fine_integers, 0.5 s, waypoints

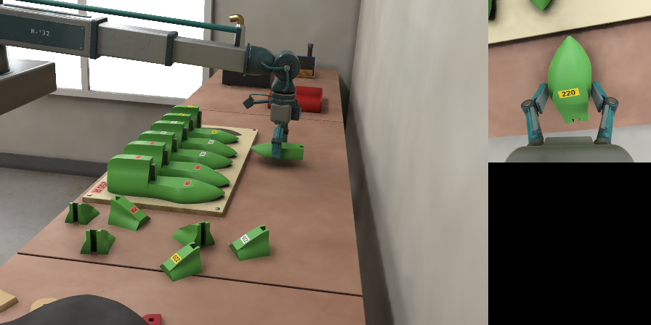R 831 87 37, 0 0 -100, 11 99 0, 72. Camera 907 -1310 493, -11 94 -33, 99 14 5
83109,8684,3717,-1714,-31362,-29,7233

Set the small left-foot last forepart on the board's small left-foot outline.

78903,13034,7711,-10858,-29499,4,6256
